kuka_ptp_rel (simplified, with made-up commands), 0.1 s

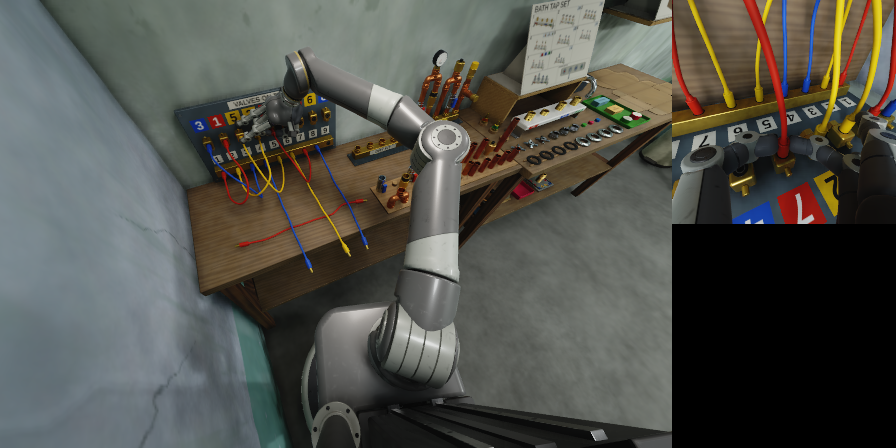R joints 26 71 92 75 -87 75 -74, 757 287 174, 27 48 -84, -28 87 41, 8, tips 0 -17 156, 30 100 174, 0 14 159, -30 106 171. Torso joints 635. Base. Camera 10 148 692, 56 -6 -83, -11 -99 0

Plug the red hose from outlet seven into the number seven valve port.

GRIP(16.2)
SET_thumb({thumb_x 0.0, thumb_y -5.1, thumb_z 1.4})
SET_index({index_x 0.0, index_y 0.9, index_z -1.6})
SET_middle({middle_x 0.0, middle_y 8.2, middle_z 2.4})
SET_ring({ring_x 0.0, ring_y -1.1, ring_z 0.8})
